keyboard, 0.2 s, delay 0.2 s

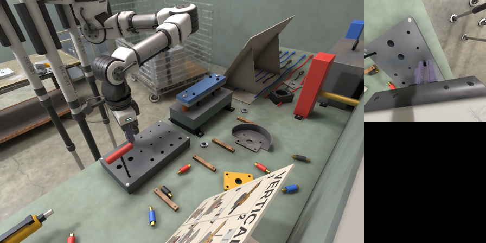R -187 427 473, 0 100 0, -53 0 85, 9. Base. Camera 1343, -3 62 78, 100 5 0

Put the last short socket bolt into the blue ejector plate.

> d14 r39 w13 x8
